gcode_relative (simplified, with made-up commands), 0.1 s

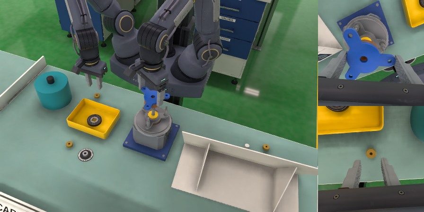R 341 -184 78, 0 1 -100, 0 -100 -1, 36. L 437 99 228, 0 0 -100, -50 -87 0, 85. Base. Camera 1066 334 916, -64 -21 -74, -36 93 4

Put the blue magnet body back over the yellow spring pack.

T1 G91 G1 X-0.2 Y0.1 Z-0.7 A0.0 B0.0 C0.0 S35.1
T2 G91 G1 X0.0 Y0.0 Z0.0 A0.0 B0.0 C0.0 S75.3
